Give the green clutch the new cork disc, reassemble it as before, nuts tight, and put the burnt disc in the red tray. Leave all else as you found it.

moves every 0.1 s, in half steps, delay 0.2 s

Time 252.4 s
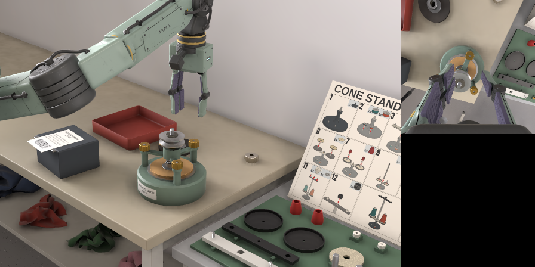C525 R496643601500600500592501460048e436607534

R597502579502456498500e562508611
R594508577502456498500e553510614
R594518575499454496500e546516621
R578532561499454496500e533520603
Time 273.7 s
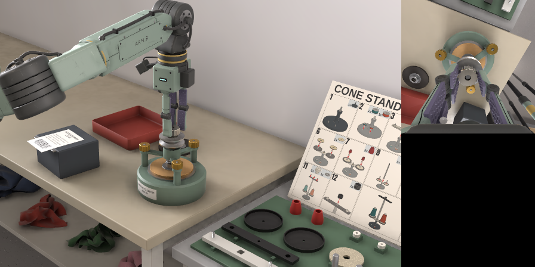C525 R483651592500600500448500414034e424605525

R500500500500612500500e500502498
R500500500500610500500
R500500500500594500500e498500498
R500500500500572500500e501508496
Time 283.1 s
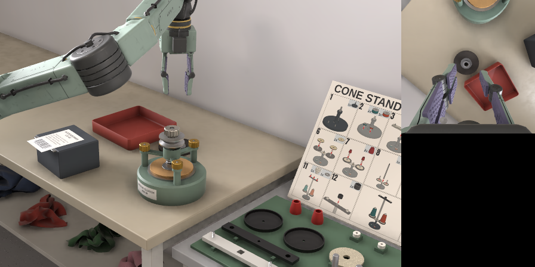C525 R485645638500600500401500484042e450605558

R500566518502466500500
R501568508502470498500
R500568502502472498500e507534491
R500568498500478500500e505530491
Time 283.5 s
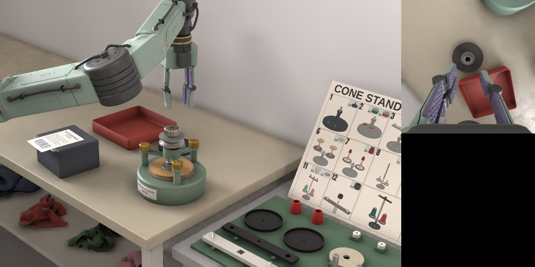C525 R485659647500600500410499457042e455613563

R500566500500482500500
R500552500500488500500
R500534500500492500500
R500518500
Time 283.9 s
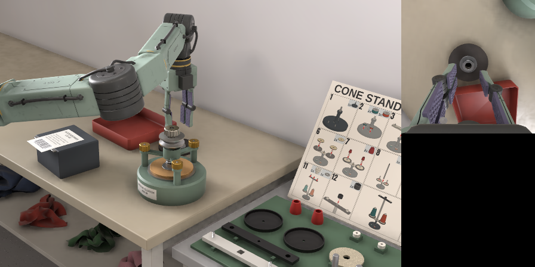C525 R485674647500600500418500443042e457620562

R500506500
hold
hold
hold
R500508500
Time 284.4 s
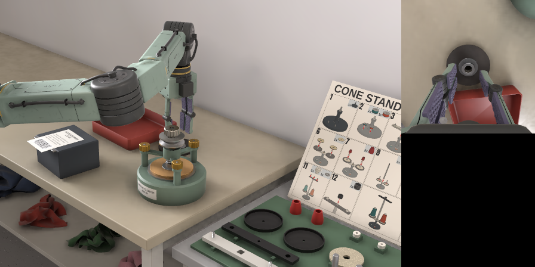C525 R485677647500600500419500441042e458623561

R500518500
R500530500
R500534500
R500530498
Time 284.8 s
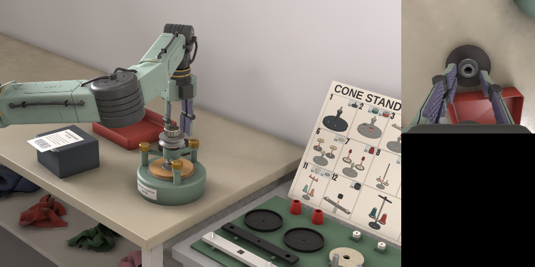C525 R485679647500600500419500442042e458624561

R500522498
R500510500e500500500
Re498492498
hold
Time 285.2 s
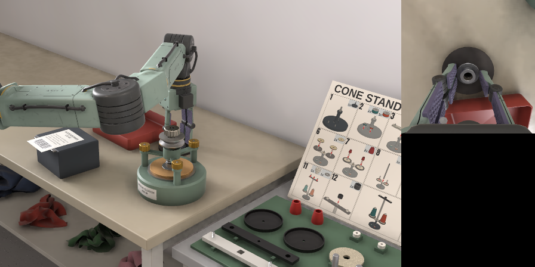C525 R485685647500600500419500442042e458628561

R500500500500500500476
hold
hold
hold
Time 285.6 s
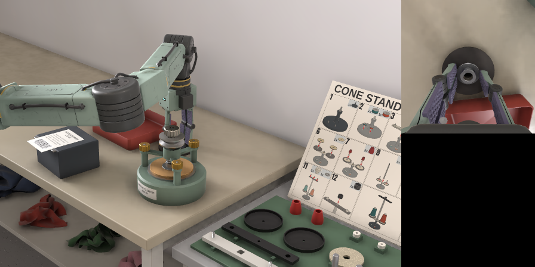C525 R485685647500600500419500442040e458627561

hold
hold
hold
hold
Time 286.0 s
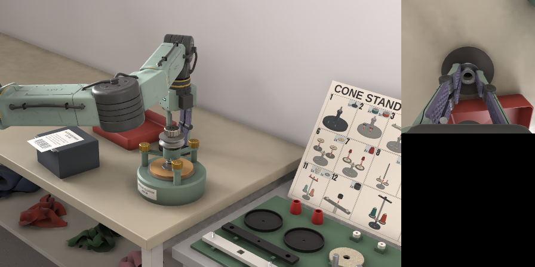C525 R485685647500600500419500442026e458627561

R500498500
R500490500
R500478500
R496460502
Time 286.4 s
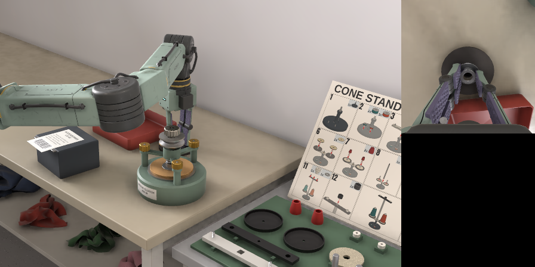C525 R485685647500600500419500442026e458627561

R491444507
R476434519
R456438534
R434458551e505468536
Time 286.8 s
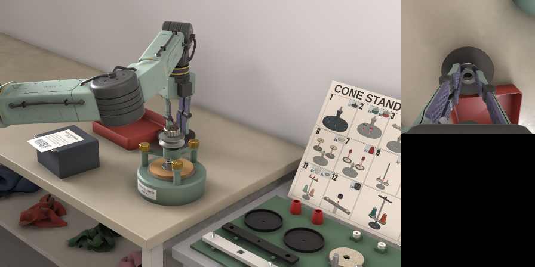C525 R484675648500600500419500442026e458623561

R419480563e508474545
R416492567e508482551
R415498565e509488555
R430508553e508496545
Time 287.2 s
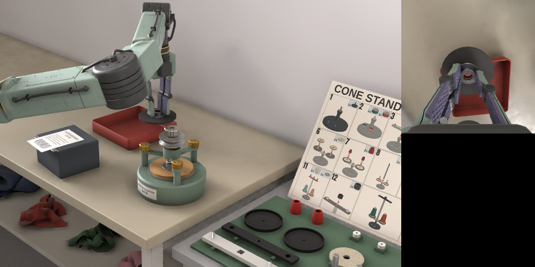C525 R469668659500600500419500442026e458617569

R448516539e506502533
R472522522e504508520
R489522509e503508510
R496516502
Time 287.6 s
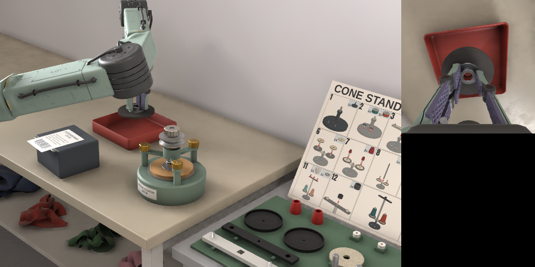C525 R456669669500600500419500442026e460615579

hold
hold
hold
R500508500
R500520500
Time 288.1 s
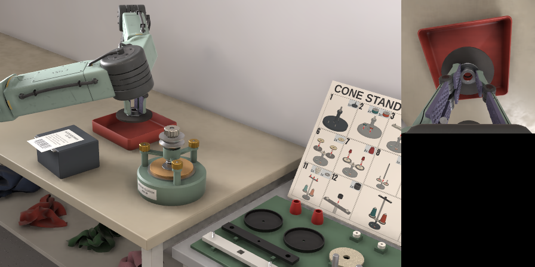C525 R455673670500600500419500442026e461617580

R500534500
R500540500
R500534500
R500526500
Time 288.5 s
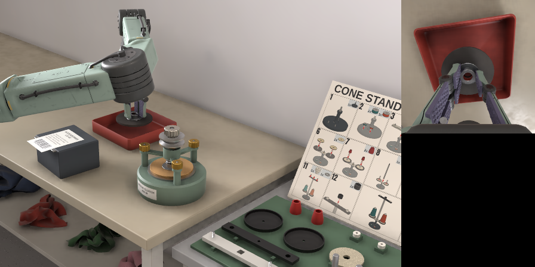C525 R455677670500600500419500442026e461619580

R500518500
R500514500
R500508500
hold
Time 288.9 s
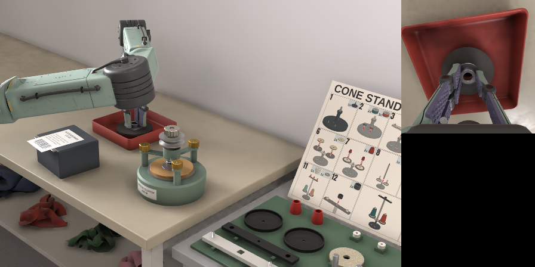C525 R455683670500600500419500442026e462622580

hold
R500500500500500500515
hold
hold
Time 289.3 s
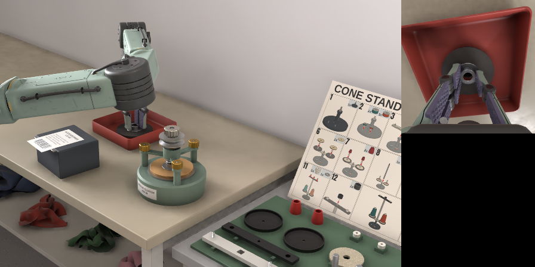C525 R455684671500600500419500442026e462623580

hold
hold
hold
R500498500
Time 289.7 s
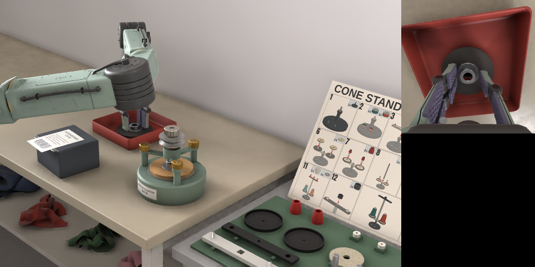C525 R455684671500600500419500442041e462623580

R500486500
R500470500e496480499
R500450500e494470499
R500430498500500500540e492466499
R498408496500500500540e488456498
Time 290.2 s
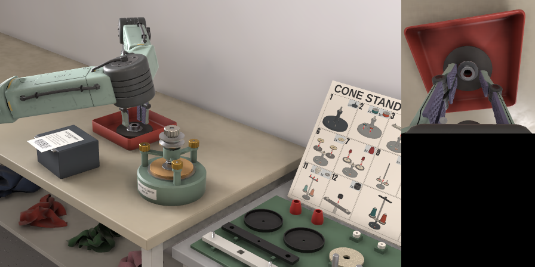C525 R455680670500600500419500442041e462621580

R491394491500500500540e484448498
R477386479500500500540e480446488
R465394464500500500540e479452476
R456414455498498500540e478458469
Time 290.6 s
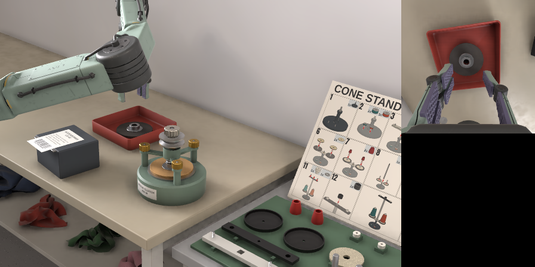C525 R453659669500600500419500442058e459612580

R452432454498498500540
R461456463498500502540
R475476475
R488490487
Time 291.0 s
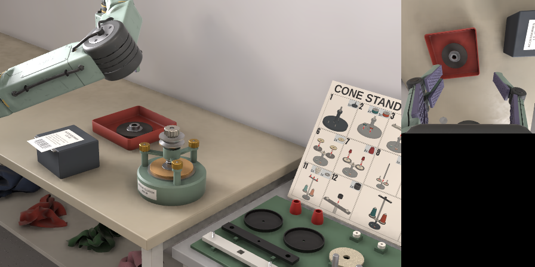C525 R444642660501600501419501441093e454603573

hold
R500500500500500500500
hold
hold
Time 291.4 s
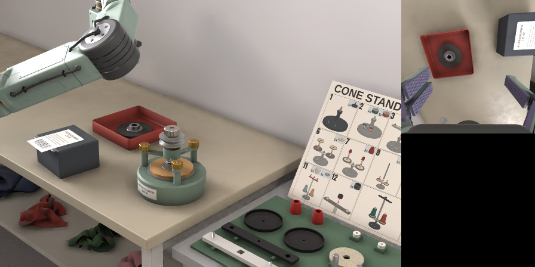C525 R442640658500600500419500441120e453601571

hold
hold
hold
hold
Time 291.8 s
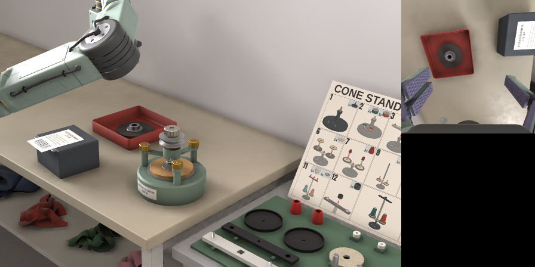C525 R442640658500600500419500441120e453601571

hold
hold
hold
hold
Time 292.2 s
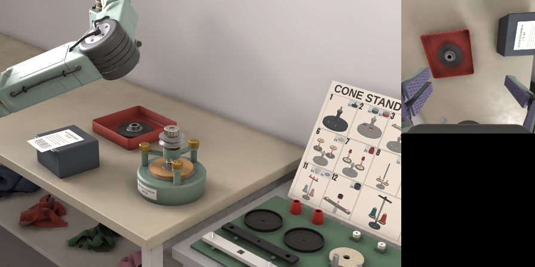C525 R442640658500600500419500441120e453601571

done
